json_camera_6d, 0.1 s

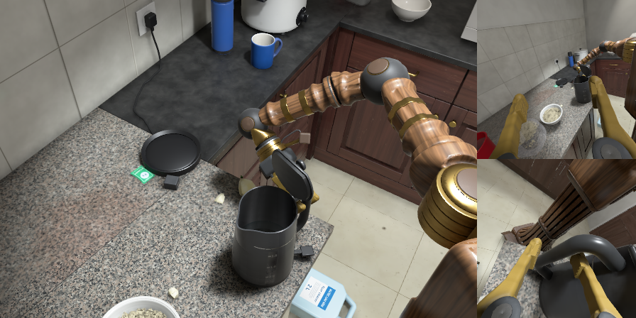R 146 93 997, 54 83 -15, -58 23 -78, 50. L 18 292 345, -19 -67 71, 98 -14 14, 100. Camera 921, 2 -68 -73
{"right": {"position": [0.146, 0.093, 0.997], "rotation": [0.613, -0.508, -0.605, -0.578, 0.233, -0.782], "gripper": 0.050}, "left": {"position": [0.018, 0.292, 0.345], "rotation": [-0.006, -0.725, -0.688, 0.981, -0.137, 0.136], "gripper": 0.100}}

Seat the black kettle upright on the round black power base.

{"right": {"position": [0.152, 0.103, 0.996], "rotation": [0.614, -0.506, -0.606, -0.580, 0.231, -0.781], "gripper": 0.050}, "left": {"position": [0.018, 0.292, 0.345], "rotation": [-0.006, -0.725, -0.688, 0.981, -0.138, 0.137], "gripper": 0.100}}
